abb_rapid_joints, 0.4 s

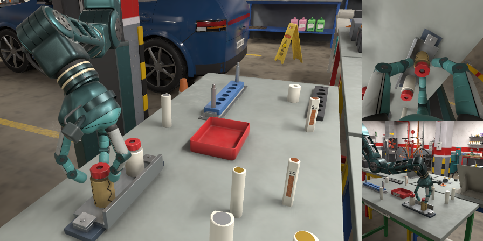R joints 45 25 79 36 -86 119, 457 -286 945, 0 0 -100, -94 -34 0, 47, tips 0 -31 153, 27 16 152, -28 16 152. Torso joints 803. Base. Camera 894 -466 1246, -69 59 -42, 66 75 -2
MoveAbsJ [44.8,25.3,79.1,35.5,-85.9,118.6], vmax, fine, tool0;
g_MoveTo 46.5;
Set_thumb [0.0,-31.4,152.6];
Set_index [27.2,15.7,152.4];
Set_middle [-27.6,15.9,152.3];
Set_torso [803.3];
Set_base [0.0,0.0,0.0];

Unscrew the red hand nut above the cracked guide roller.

MoveAbsJ [39.9,19.4,88.7,13.4,-70.4,159.6], vmax, fine, tool0;
g_MoveTo 35.9;
Set_thumb [0.0,-24.8,152.6];
Set_index [23.2,13.7,152.5];
Set_middle [-23.6,13.9,152.3];
